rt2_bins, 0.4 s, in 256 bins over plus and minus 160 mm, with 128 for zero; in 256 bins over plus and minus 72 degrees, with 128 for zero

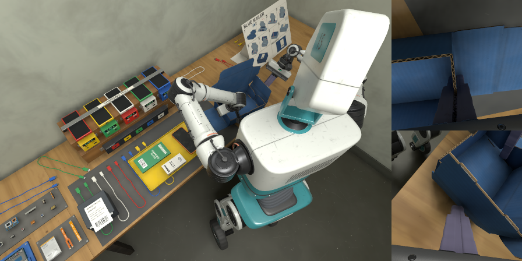R 486 -246 60, -8 57 -82, 70 62 35, 0. L 460 17 20, 44 6 -90, -14 99 -1, 3. Base. Camera -178 415 1049, 49 -19 -85, -38 -93 -1

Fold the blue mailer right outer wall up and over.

0 128 130 131 135 95 170 195 128 128 128 128 128 128 255 128 128 128
